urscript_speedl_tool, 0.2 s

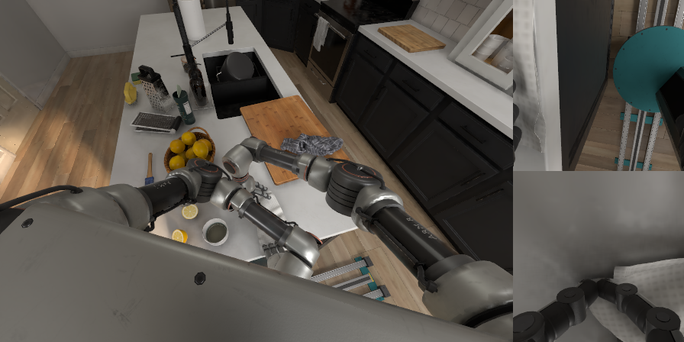R -43 704 335, 8 99 -10, 96 -5 27, 0, tips 0 -9 145, 23 91 138, 0 5 147, -23 92 138. L 69 720 85, -5 98 18, 24 19 -95, 126, tips 0 75 145, 23 -74 147, 0 -74 147, -23 -74 146. Base. Head 15 56. Camera 723, 0 83 56, 100 0 0

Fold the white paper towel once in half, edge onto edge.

speedl(in_tool([0.042, 0.005, -0.004, -0.03, 0.14, 0.01]), a=5) # right
rq_move(255) # right
set_thumb([0.000, 0.000, 0.000]) # right
set_index([0.000, 0.000, 0.000]) # right
set_middle([0.000, 0.000, 0.000]) # right
set_ring([0.000, 0.000, 0.000]) # right
speedl(in_tool([0.000, 0.000, 0.000, 0.00, 0.00, 0.00]), a=5) # left
rq_move(0) # left
set_thumb([0.000, 0.000, 0.000]) # left
set_index([0.000, 0.000, 0.000]) # left
set_middle([0.000, 0.000, 0.000]) # left
set_ring([0.000, 0.000, 0.000]) # left
set_base([0.000, 0.000, 0.00])
set_head([0.00, 0.00])
